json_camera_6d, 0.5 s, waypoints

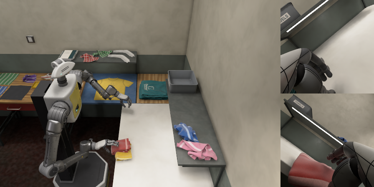R -228 450 1804, 76 50 43, 65 -63 -42, 104, tips 9 -10 133, 25 112 135, 7 113 135, -11 113 131. L -132 125 2119, 25 80 55, -95 10 29, 28, tips 15 -29 134, 25 -73 136, 6 -73 135, -11 -73 131. Base. Camera 1485, 0 -80 -61
{"right": {"position": [-0.228, 0.450, 1.804], "rotation": [-0.058, -0.599, 0.799, 0.651, -0.629, -0.424], "gripper": 0.104, "thumb": [0.009, -0.010, 0.133], "index": [0.025, 0.112, 0.135], "middle": [0.007, 0.113, 0.135], "ring": [-0.011, 0.113, 0.131]}, "left": {"position": [-0.132, 0.125, 2.119], "rotation": [-0.176, 0.597, -0.783, -0.952, 0.098, 0.289], "gripper": 0.028, "thumb": [0.015, -0.029, 0.134], "index": [0.025, -0.073, 0.136], "middle": [0.006, -0.073, 0.135], "ring": [-0.011, -0.073, 0.131]}, "base": [0.000, 0.000, 0.000]}

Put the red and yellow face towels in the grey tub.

{"right": {"position": [-0.194, 0.466, 1.820], "rotation": [-0.068, -0.604, 0.794, 0.508, -0.706, -0.494], "gripper": 0.104, "thumb": [0.009, -0.010, 0.133], "index": [0.025, 0.112, 0.135], "middle": [0.007, 0.113, 0.135], "ring": [-0.011, 0.112, 0.132]}, "left": {"position": [-0.132, 0.125, 2.119], "rotation": [-0.176, 0.597, -0.783, -0.952, 0.098, 0.289], "gripper": 0.028, "thumb": [0.015, -0.029, 0.134], "index": [0.025, -0.073, 0.135], "middle": [0.006, -0.073, 0.135], "ring": [-0.011, -0.072, 0.131]}, "base": [0.000, 0.000, 0.000]}
